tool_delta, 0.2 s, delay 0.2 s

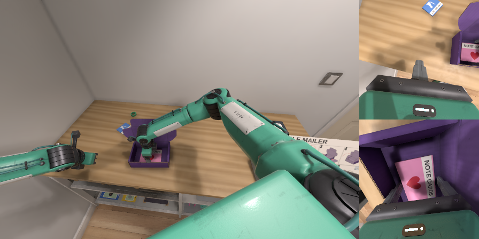R -168 725 427, 0 100 5, 1 -5 100, 95. L -419 597 337, -10 86 49, 99 13 -3, 0. Base. Head -23 45. Camera 748, 0 71 71, 100 0 0

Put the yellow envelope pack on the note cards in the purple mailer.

R493496436486500502500 L500500500500500500500 B500500500 E501500
